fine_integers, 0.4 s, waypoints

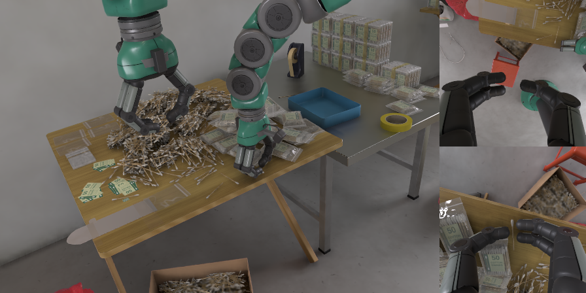R 743 66 506, 0 -5 -100, -4 100 -5, 9, tips 0 -13 128, 12 13 129, -12 13 129. L 717 322 749, 0 0 -100, -14 -99 0, 21, tips 0 20 130, 12 -18 130, -12 -18 130. Camera 236 640 1029, 64 -58 -50, -72 -69 -12
74289,6590,50588,617,-31377,814,910,0,-1323,12751,1152,1297,12892,-1151,1297,12892,71745,32195,74907,-31334,2246,0,2104,0,1982,12963,1151,-1832,13040,-1152,-1832,13040

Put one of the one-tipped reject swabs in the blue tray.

74255,6583,49706,618,-31395,806,969,0,-1459,12964,1151,1367,13094,-1151,1365,13087,71753,32194,74909,-31336,2248,2,2039,0,2014,12972,1151,-1779,13069,-1151,-1779,13069
